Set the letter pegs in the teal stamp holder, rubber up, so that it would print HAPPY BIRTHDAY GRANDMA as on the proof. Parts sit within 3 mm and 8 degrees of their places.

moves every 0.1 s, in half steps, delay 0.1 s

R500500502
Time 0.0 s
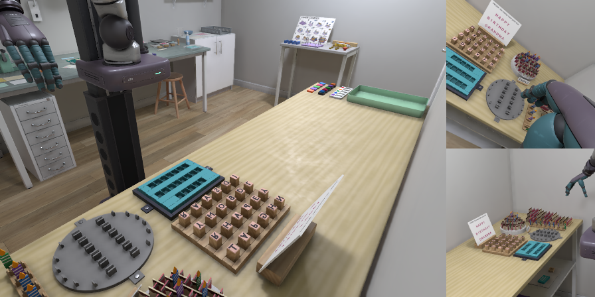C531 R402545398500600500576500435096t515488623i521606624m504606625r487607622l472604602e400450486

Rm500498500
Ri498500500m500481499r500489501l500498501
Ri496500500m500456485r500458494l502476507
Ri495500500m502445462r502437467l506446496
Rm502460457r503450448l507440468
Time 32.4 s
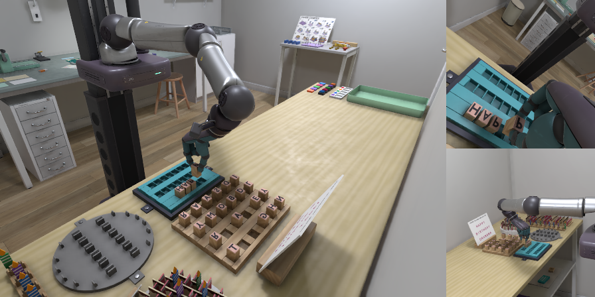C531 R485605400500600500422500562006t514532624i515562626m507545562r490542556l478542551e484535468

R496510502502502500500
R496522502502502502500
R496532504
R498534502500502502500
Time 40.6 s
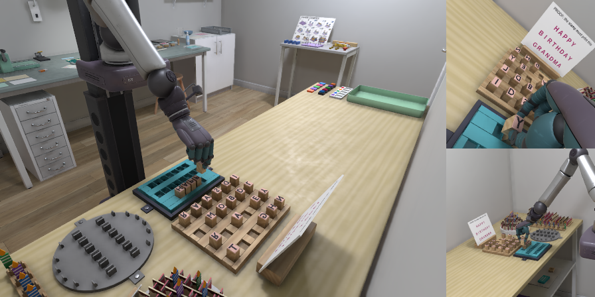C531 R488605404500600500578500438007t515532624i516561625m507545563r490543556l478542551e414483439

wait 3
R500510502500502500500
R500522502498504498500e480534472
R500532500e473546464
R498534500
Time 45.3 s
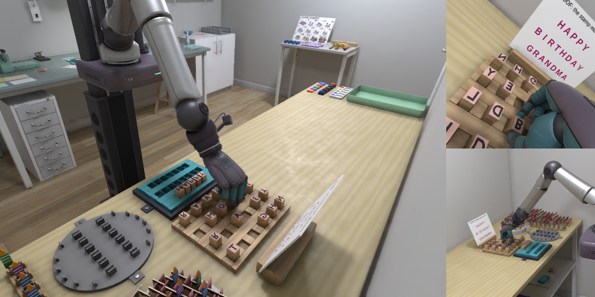C531 R509617381500600500578500437009t515529624i515563626m507543574r490541566l479539560e450498442

Rt502515495i503483494m500500498r500500498l500501499
Rt504530488i506470486m500500497r500500497l501500497
R498496502t505540481i508462478m500500497l501500497
R498484502t505539481m500500497r500500497l501501497
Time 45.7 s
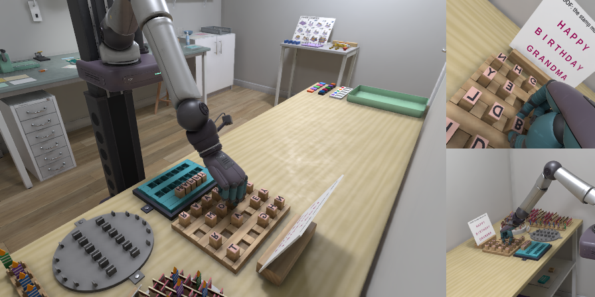C531 R509617381500600500578500437006t515530624i515560625m507544572r490540564l479539557e450498442

R498468500t505539481i508462478m500500497r500500497l501500497
R498448500m500500497r500500497l500500498
R498436500m500500497r500500497l500500498
R494436504500508500500
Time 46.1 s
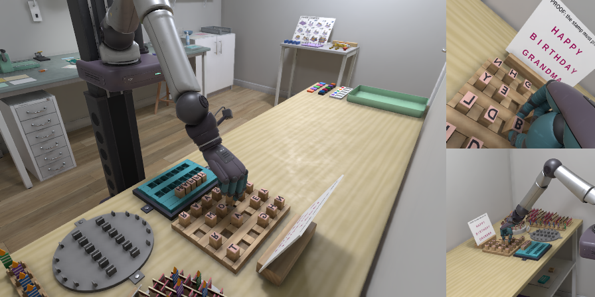C531 R509609381500600500578500437006t515531624i516561625m507544568r490540560l479539554e451493445

R490448503500518500500m500500497r500501497l500501498
R480468504500532500500
R474484504502546500500m500500497l500501498
R463498509502562502500r499501499
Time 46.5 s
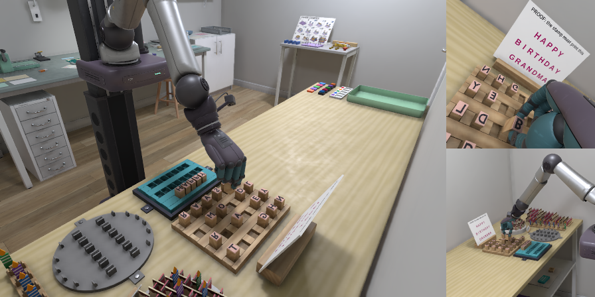C531 R506603381500600500567500425006t515531624i516561625m507544565r490541557l479541552e455488453

R457500509500576502500
R455500509500584502500m500501498r500501499l500501499
R453496506498588500500
R453494506498590500500
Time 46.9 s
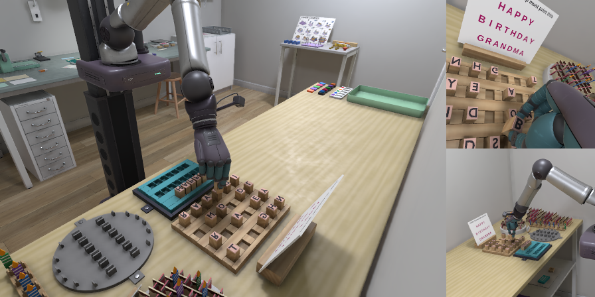C531 R499603383500600502525502403007t515531624i516561625m507545563r490542556l478542551e477496475

R451492508498592502500
R449494508498596502500e571658598
R447496508498596504500e545648566
R447500508500598502500
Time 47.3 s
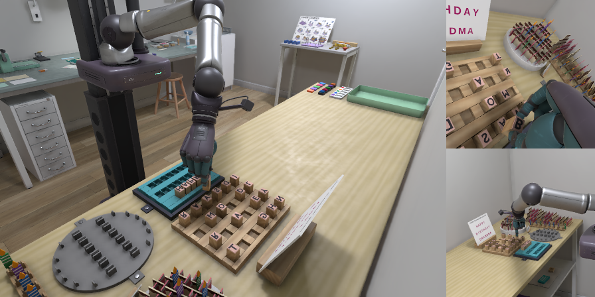C531 R491602384501600500469501405007t515531624i516561625m507545562r490542556l478542551e491520494

R445502508500596502500
R445502508500598502500
R443502508500596502500
R445500508502598502500
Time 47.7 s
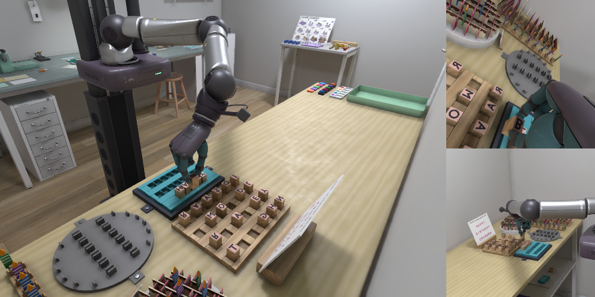C531 R482602385500600499421500438007t515531624i516561625m507545562r490542556l478542551e492533492

R445500508502596500500
R445500508502596500500
R445500508502596500500
R445500508502596500500
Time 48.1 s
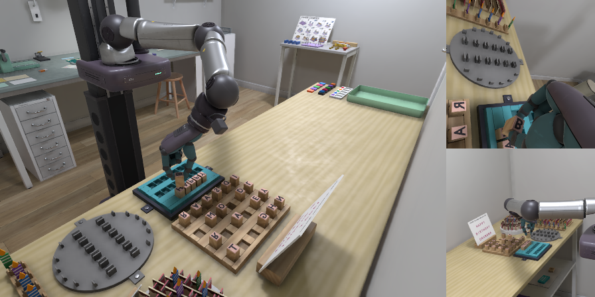C531 R473602387500600499400500492007t515531624i516561625m507545562r490542556l478542551e488535479

R445500508502594500500
R451500508502586500500
R457500507500574500500
R467502505500558500500
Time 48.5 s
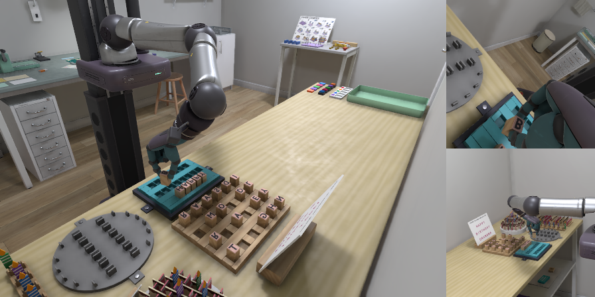C531 R465602388499600500408499539007t515531624i516561625m507545562r490542556l478542551e484535468

R474508504500544498500
R484512503500528498500
R490514503500516498500
Re496528496
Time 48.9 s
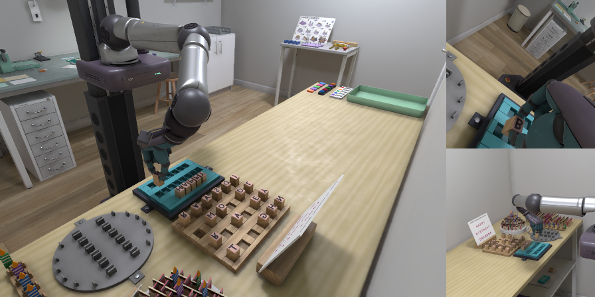C531 R461604389500600500421500561007t515531624i516561625m507545562r490542556l478542551e479534461

Re498526500
R498500500e500520500
hold
hold
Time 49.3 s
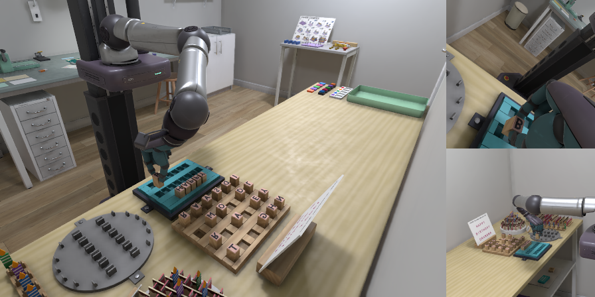C531 R461605389500600500422500562007t515531624i516561625m507545562r490542556l478542551e479537460

hold
R498510502500502502500
R496522504
R496532504500502502500t506539481r499501499
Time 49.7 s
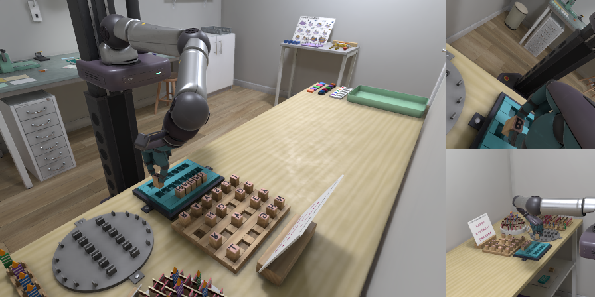C531 R461607389499600500422499563007t515531624i516561625m507545562r490542556l478542551e479538460

R496534504500502502500
R498532502
R498528502
R498524500
